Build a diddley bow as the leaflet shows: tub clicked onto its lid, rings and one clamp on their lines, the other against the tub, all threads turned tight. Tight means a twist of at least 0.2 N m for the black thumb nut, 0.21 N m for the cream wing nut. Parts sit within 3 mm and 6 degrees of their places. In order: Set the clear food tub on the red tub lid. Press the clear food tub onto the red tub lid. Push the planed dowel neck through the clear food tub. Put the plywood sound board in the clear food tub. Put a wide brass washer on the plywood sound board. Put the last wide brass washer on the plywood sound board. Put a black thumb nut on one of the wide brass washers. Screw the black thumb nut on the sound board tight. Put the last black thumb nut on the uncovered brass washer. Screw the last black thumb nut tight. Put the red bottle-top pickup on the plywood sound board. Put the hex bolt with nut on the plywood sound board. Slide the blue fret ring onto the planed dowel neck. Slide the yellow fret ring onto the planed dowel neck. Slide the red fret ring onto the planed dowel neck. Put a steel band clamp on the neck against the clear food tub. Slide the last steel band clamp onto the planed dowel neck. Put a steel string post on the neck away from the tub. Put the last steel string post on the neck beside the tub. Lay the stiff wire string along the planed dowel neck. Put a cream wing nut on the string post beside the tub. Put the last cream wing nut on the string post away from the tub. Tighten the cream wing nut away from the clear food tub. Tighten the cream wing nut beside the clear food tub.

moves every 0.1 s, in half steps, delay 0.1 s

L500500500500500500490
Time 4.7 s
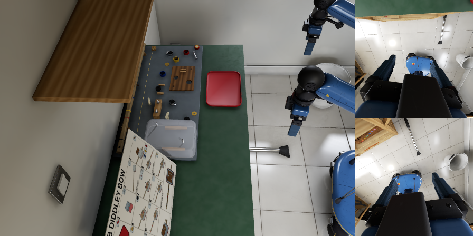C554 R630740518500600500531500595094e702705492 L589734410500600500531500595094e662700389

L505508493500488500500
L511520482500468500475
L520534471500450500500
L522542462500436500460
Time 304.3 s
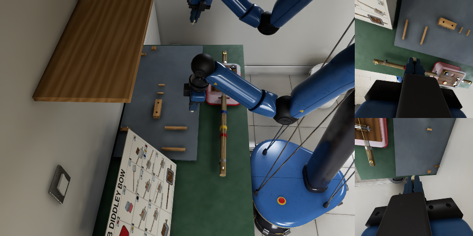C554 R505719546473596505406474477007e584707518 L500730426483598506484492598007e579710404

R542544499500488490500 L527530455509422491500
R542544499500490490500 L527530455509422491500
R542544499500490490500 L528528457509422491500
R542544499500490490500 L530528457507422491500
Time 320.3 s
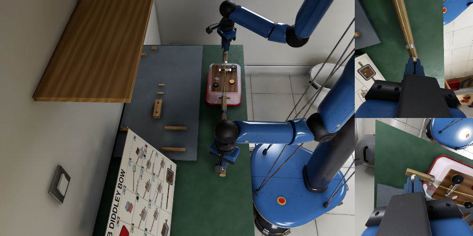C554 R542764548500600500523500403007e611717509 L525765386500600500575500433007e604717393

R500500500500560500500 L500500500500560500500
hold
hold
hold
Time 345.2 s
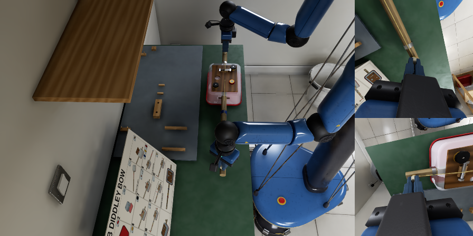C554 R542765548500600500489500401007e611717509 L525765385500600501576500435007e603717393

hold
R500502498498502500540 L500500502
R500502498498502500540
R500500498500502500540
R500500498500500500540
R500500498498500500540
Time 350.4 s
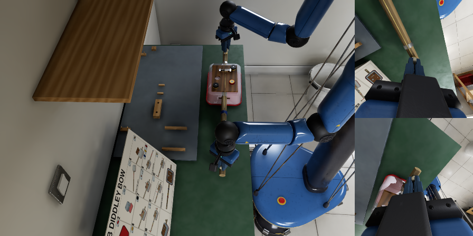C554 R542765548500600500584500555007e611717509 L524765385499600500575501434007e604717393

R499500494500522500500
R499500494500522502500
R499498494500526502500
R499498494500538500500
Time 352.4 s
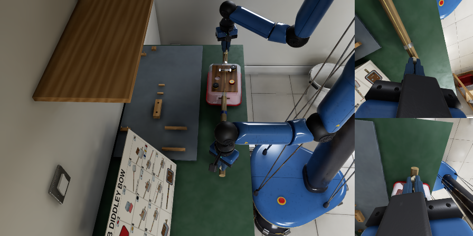C554 R542765548500600500598500519009e611717509 L524765385500600500577500436007e603717393

R497498496498450500500 L503498506498438500500
R499498494498450500500 L501498506498440500500
R501498494498468500500 L501498504498460500500
hold
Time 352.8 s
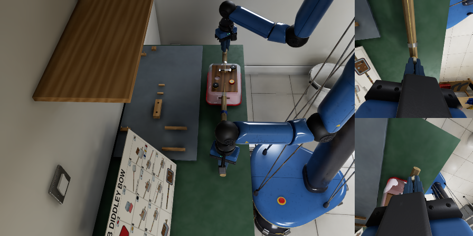C554 R542765548500600500586500552007e611717509 L525765385500600500595500470007e604717393

hold
R501498494498456498500 L500500502498458500500
R501496496498418498500 L500500502498420500500
R501498496498406498500 L500498502498406500500
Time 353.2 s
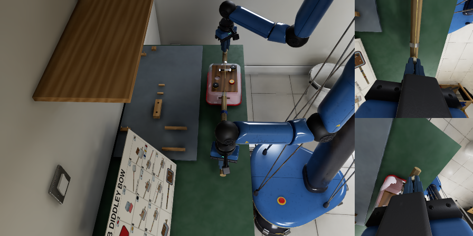C554 R542765548500600500572500569007e611717509 L525765385500600501600500492007e604717393

R501498496498412500500 L500498502498410500500
R501498496498444500500 L500498502498442500500
R499498496498478500500
hold
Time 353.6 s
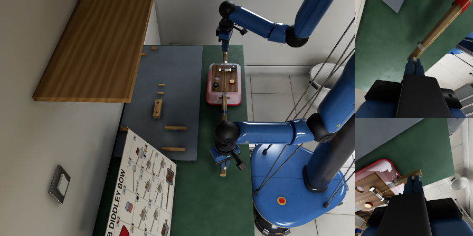C554 R542765548501600500531500595007e611717509 L525765385500600501591499541007e604717393

L500500502
R499498496498490500500 L500500502498490500500
R499496496498450500500 L500500502498450500500
R497496496498408500500 L502498502496408501500
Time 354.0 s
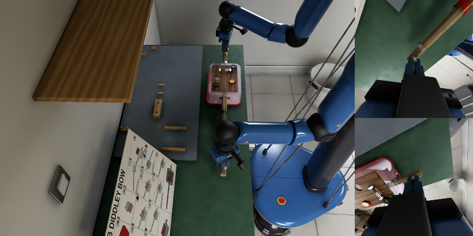C554 R542765548501600500529499596007e610717509 L525765385500600500590499543007e604717393

R497498496498390500500 L502498502496390499500
R499498496498386500500 L501500504498386498500
R499498496498386502500 L501500504498386500500
R499498496498386500500 L501500506498386500500
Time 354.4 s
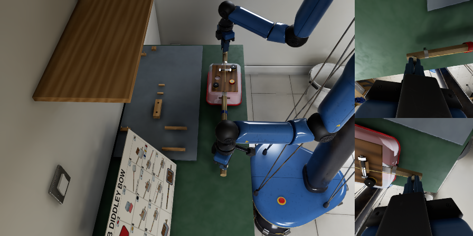C554 R541765548501600501446500584007e610717509 L525765385501600500526500597007e604717393

R499498496498386500500 L499498506500386500500
R501498494498386500500 L499498506500388500500
R501500494498386500500 L499500504500388500500
R501500496498394500500 L499500506502396500500
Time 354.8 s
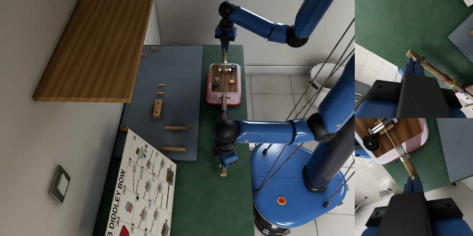C554 R542764547501600501403500525007e611717509 L525765386501600499453501588007e604717393

R501500496498434500500 L499498506502434500500
R499500496498476500500 L499500504502476500500
L499500504
hold
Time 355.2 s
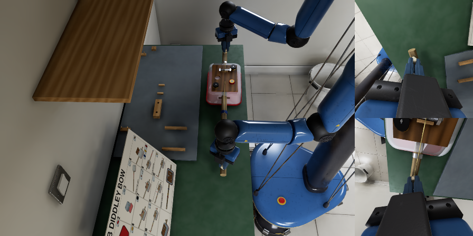C554 R542764547501600502403501475007e611717509 L525765386501600500416501555007e603717393

R499500494496504501500 L499498504502506502500
R497500494496538503500 L501498504502540502500
R497502494494574503500 L501498506504576501500
R497502496494590503500 L501500506504592501500
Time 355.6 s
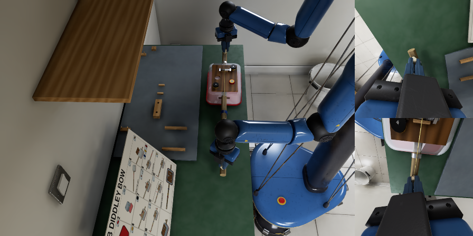C554 R542765547500600501400500495007e611717509 L525765386500600500429501571007e604717393

R497500496496588503500 L503500504502590502500
R497500496496556501500 L501500504502556500500
R499500496496516501500 L499500504502516500500
R499500496498478500500 L499500506502480500500
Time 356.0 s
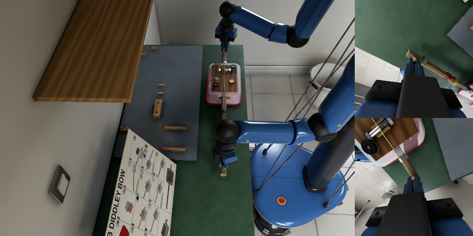C554 R541765547499600500410499544007e611717509 L525765386500600500472500596007e604717393

R501500494498456500500 L501500506502458500500
R501500494496464501500 L501500506502466500500
R501502496496484501500 L501498504502484500500
R500502500496494499500 L500500500
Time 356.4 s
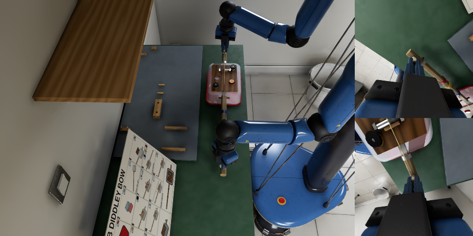C554 R541765547499600501403499524007e611717509 L525765386500600500453500588007e604717393

R501502504 L497500496
L497500496
hold
R500498502
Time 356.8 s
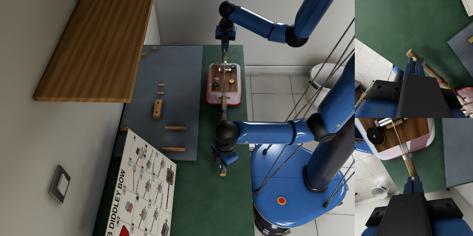C554 R541765548500600499402500522007e611717509 L525765386500600501451499587007e604717393

hold
R500498502500506502500 L501500496500506500500
R501498506500536500500 L501500492498536500500
R502496510500568500500 L502500489496568503500
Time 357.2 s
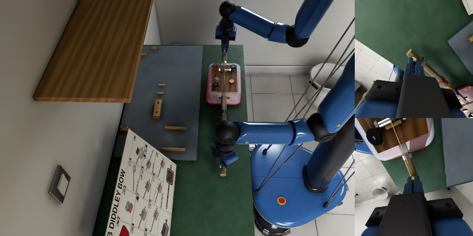C554 R542765548500600499405500532007e611717509 L525765386500600502462499592007e604717393

R500496512502584500500 L502500488496582503500
R500498512502588500500 L500500486496586501500
R500498512502588500500 L500500486496586501500
R500498514502588500500 L500500486496586501500
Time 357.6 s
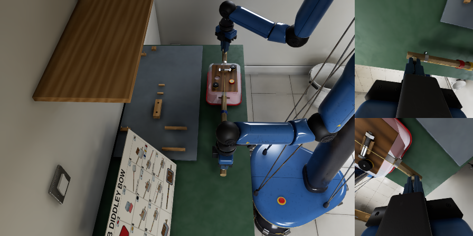C554 R541765548500600499443500582007e611717509 L525765385500600502524498597007e604717393

R500498514502590500500 L500500486496586501500
R502498514502588500500 L498500486496584501500
R502498512502574500500 L498500488496574501500
R502498510502562500500 L498498490496562501500
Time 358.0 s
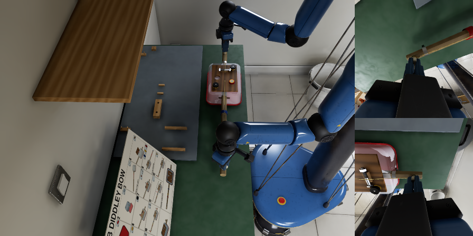C554 R541765548500600499500501600007e611717509 L525766385500600501575499566007e604717393

R501498508502558500500 L499498492498556500500
R501498506502556500500 L499500494498554500500
R501498506502542500500 L499500494498542500500
R501498506502528500500 L499500494500528500500
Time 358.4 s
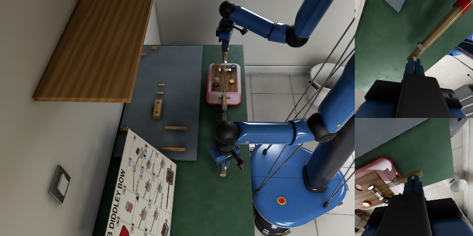C554 R542765548500600500536500593007e611717509 L525766385500600501594500535007e604717393

R501498506502522500500 L501498494500522500500
R501498506502522500500 L501498494500520502500
R501498506502522500500 L499500494500520502500
R501498506502522500500 L499500494500522500500
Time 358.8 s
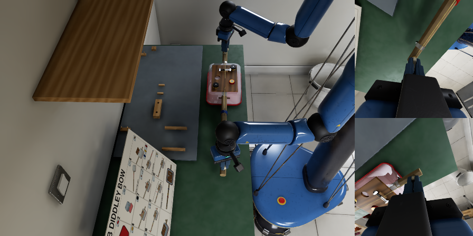C554 R542765548500600500550500587007e611717509 L525766385500600501598500521007e604717393

R501498506502520500500 L499498494500522500500
R501498506502520500500 L501498494500520500500
R501498506502522500500 L501500494500520500500
R501498506502522500500 L499500494500522500500
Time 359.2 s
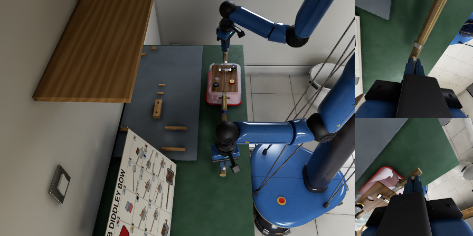C554 R542765548500600500561500579007e611717509 L525766385500600500600500508007e604717393

R501498506502522500500 L499498494500522500500
R501498506502522500500 L501498494500522500500
R499498506502522500500 L501500494500522500500
R501498506502522500500 L499500496500522500500
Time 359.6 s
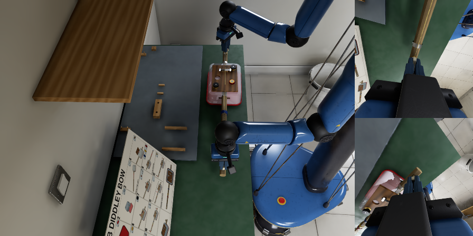C554 R542765548500600500571500571007e611717509 L525766385500600500600500494007e604717393

R501498506502522500500 L499498496500520502500
R499498506502522500500 L501498496500520502500
R499498506502522500500 L501500494500522500500
R501498506502524500500 L499500494500522500500
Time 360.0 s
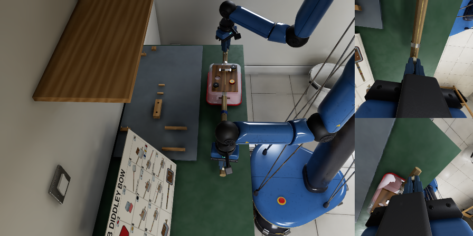C554 R542765548501600500580500560007e611717509 L525766385500600500598500481007e604717393

R501498506502524500500 L499498496500522500500
R501498506502522500500 L499498496500522500500
R499498506500522502500 L501500496500522500500
R499498506500522502500 L501500496500522500500
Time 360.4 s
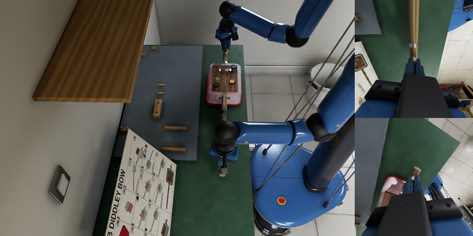C554 R542765548501600500587500548007e611717509 L525766385500600500595500468007e603717393

R501498506502522500500 L501500496500524500500
R501498506502524500500 L499500496500526500500
R501498504500538500500 L499498496500538500500
R501498504500550500500 L499498496500548500500
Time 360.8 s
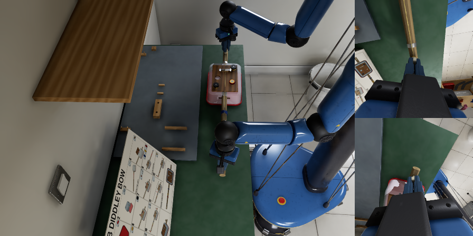C554 R543765548501600500594499533007e611717509 L524765385500600500587500450007e603717393

R500500500500496500500 L500500500500494500500
hold
hold
hold
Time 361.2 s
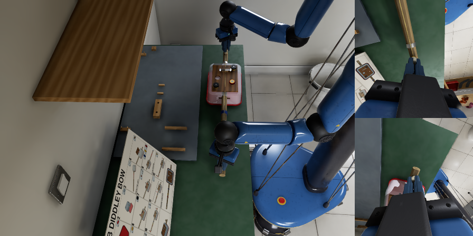C554 R543765548501600500593499537007e611717509 L524766385500600500587500451007e603717393

hold
R498498500500514500500 L502500500500506500500
R498498502500522502500 L502500498500514500500
R498498502500528502500 L502500498500520500500
R498498502500530502500 L502498500500524500500
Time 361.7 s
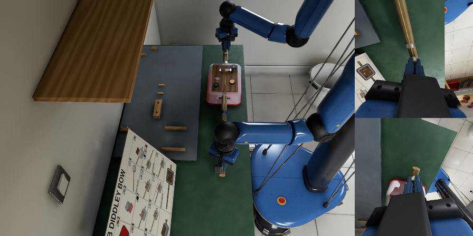C554 R543765548500600500595500532007e611717509 L524766385500600500585500448007e603717393

L502500500500518500500
R498498502500516500500
hold
hold
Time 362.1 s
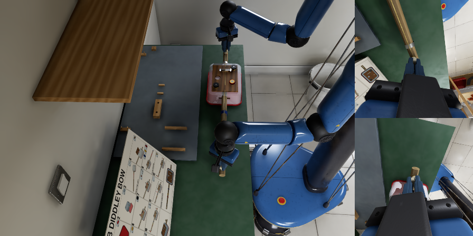C554 R542765548500600500597500525009e611717509 L524766385500600500581500442007e603717393

R496498503500464502500 L504498497498458498500
R494498503500416502500 L506496497498408498500
R494498503500396502500 L506498497498386500500
R496498503502388502500 L504498497500382500500
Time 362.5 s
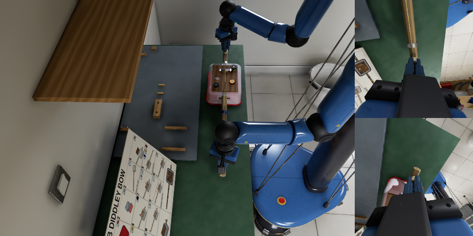C554 R542765548500600499579501562007e610716509 L525765385500600500598500480007e604717393

R498498502502386502500 L502498500500380498500
R498498502502384500500 L502498500500382498500
R498498500500384500500 L500500500500382498500
R498498500500384502500 L500500500498382500500
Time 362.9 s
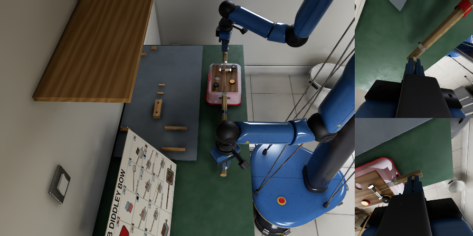C554 R541765548500600499506501600007e610716510 L526765385500600501578499563007e604717393

R500498500500384502500 L500498500498384500500
R500498500500384502500 L500498500500384500500
R500498500500384502500 L498498502500384500500
R500498500500386500500 L498498502500386500500
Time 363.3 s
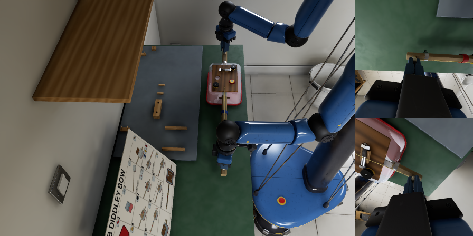C554 R541765548500600500435500576007e610716509 L526765386500600501512499599007e605717393

R502498498500386500500 L498498500500386500500
R502500498498386500500 L496498501500384500500
R502500498500386500500 L496500501500384500500
R502500500500396500500 L498500502500394500500
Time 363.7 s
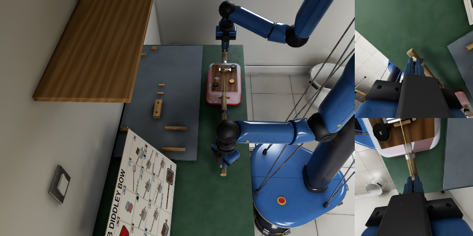C554 R542765547500600500401500489007e611717509 L525765386500600500424500564007e604717393

R502500500500436500500 L498500502500436500500
R500500498498476500500 L498500502500478500500
hold
hold
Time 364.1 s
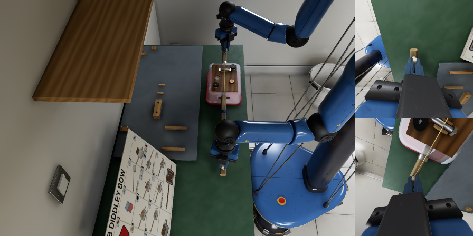C554 R542765547501600500413501451007e611717509 L525765386500600500405500530007e604717393

R500500498498502500540 L500500502502500500540
R500500498498502500540 L500500500502500500540
R500500498500500500540 L500500502502500502540
R500500498500500500540 L500500502500500502540
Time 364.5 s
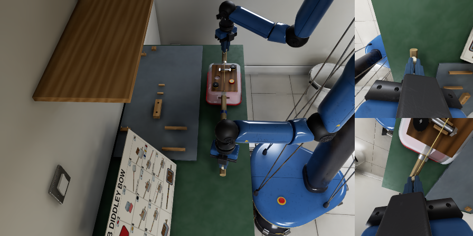C554 R542765547501600500413501451012e611717509 L525765386500600500404500529007e604717393

R500498500498500500529 L502500500500500500540
L502498500500500500540
L500498500500500500540
L500500500500500500540
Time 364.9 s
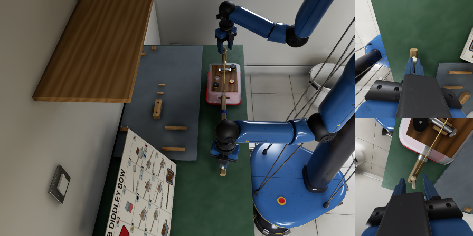C554 R542764547501600499413500451048e611717509 L525765386499600500404499529014e604717393

L500500500500500500527
hold
hold
hold
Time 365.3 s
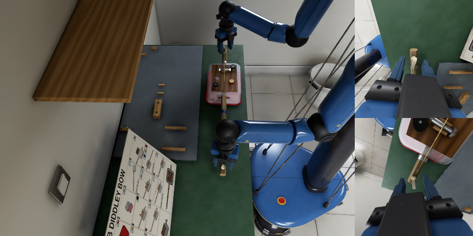C554 R542764547501600499413500451048e611717509 L525765386499600500404499529048e604717393

R502500500500508500500 L500500500500506500500
R502500502500548502500 L500500498500532500500
R502500502500590502500 L499500496500560500500
R502500502500608500500 L500500498500572500500
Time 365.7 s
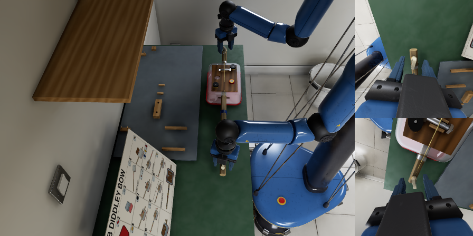C554 R542765547500600500403499474048e611717509 L525765386499600500411499545048e604717393

R500500502500612500500 L500500498500574500500
R500500500500612500500 L500500500500574498500
R500500500500612500500 L500500500500574498500
R500500500500612500500 L500498500500574500500
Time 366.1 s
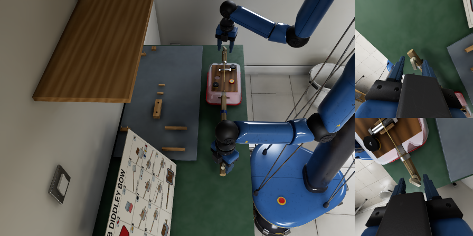C554 R542765548499600500417499556048e611717509 L525765386500600500449500586048e603717393

R500500500500612500500 L502498500500574500500
R502500500500612500500 L502500500500574500500
R502498500500612500500 L500500500500576500500
R500498500500612500500 L500500500500574500500
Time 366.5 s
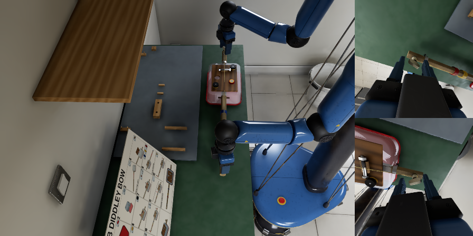C554 R542765548500600501488499599048e612717509 L525765386500600500504500600048e603717393

R500500500500612500500 L500500500500574500500
R500500500498612500500 L500500500500574500500
R500500500498612500500 L500500500500574500500
R500500500500612500500 L500500500500574500500
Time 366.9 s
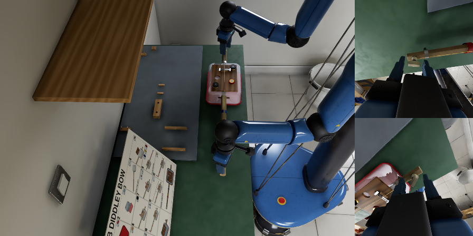C554 R542765548500600500567500574048e611717509 L525765386500600500557500582048e603717393

R500500500500612500500 L502498500500574500500
R500498500500612500500 L502498500500574500500
R500498500500612500500 L500500500500574500500
R500500500500612500500 L500500500500574500500
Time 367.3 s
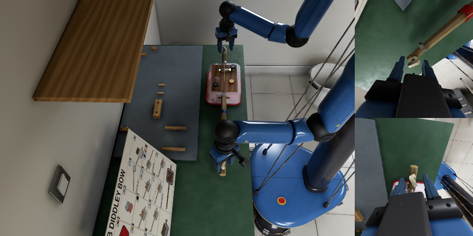C554 R542765548501600500600499498048e611717509 L525765386500600500592500538048e604717393

R500500500500612500500 L500500500500576500500
R500500500500612500500 L500500500500574500500
R500500500500604500500 L500500500500568500500
R502498500500564500500 L500498500500542500500
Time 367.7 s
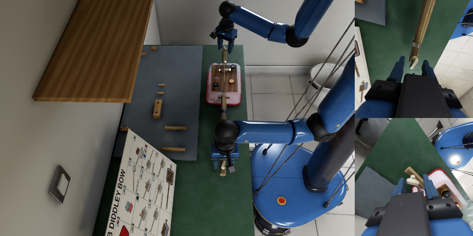C554 R542765548501600500572499431048e611717509 L525765386500600500599500489048e604717393

R502498500500522500500 L500498500500514500500
hold
L500500500500500500500
R498500500
R496500503
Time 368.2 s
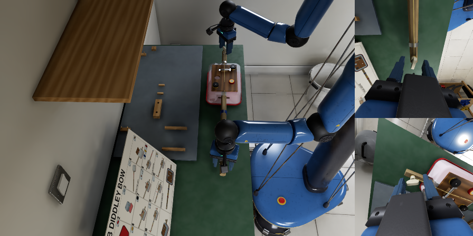C554 R542765548501600499549499413048e611717509 L525765386500600500596500470048e603717393

R494500503502500502479 L502500502500500500460
R496500503 L502500502500500500460
L500500500500500500460
L500500500500500502460
